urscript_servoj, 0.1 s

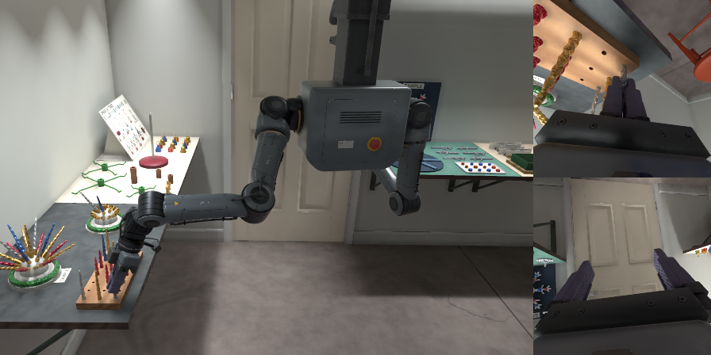R joints -6 4 -8 126 -3 -69 4, 522 -183 912, 77 10 -63, -16 99 -3, 94. L joints -55 12 99 79 -68 -42 92, -270 748 826, -15 40 -90, -93 -37 0, 10. Torso joints 388. Base. Camera -1327 516 1594, 91 -17 -39, -17 -99 3
servoj([-0.0975, 0.0753, -0.1478, 2.1992, -0.0496, -1.1973, 0.0653]) # right
rq_move(0) # right
servoj([-0.9653, 0.2022, 1.7296, 1.3842, -1.1817, -0.7309, 1.6122]) # left
rq_move(229) # left
set_torso([0.388])
set_base([0.000, 0.000, 0.0000])

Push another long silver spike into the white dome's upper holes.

servoj([-0.9833, 0.2105, 1.7568, 1.4074, -1.2401, -0.7320, 1.6609]) # left
rq_move(255) # left
set_base([0.000, 0.000, 0.0001])
